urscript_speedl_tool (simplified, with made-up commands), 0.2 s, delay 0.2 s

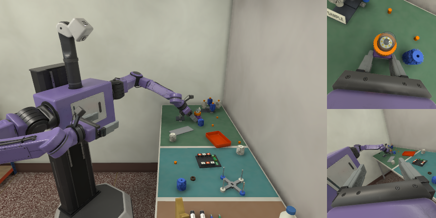R -229 360 747, 49 7 87, 86 12 -50, 94. L 204 648 1361, 63 76 16, 25 0 -97, 46. Camera 667, -1 39 92, 100 1 0

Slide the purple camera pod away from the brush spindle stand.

right: speedl(in_tool([0.000, 0.000, 0.000, 0.00, 0.00, 0.00]), a=5)
right: rq_move(0)
left: speedl(in_tool([0.000, 0.000, 0.000, 0.02, 0.00, 0.01]), a=5)
left: rq_move(75)
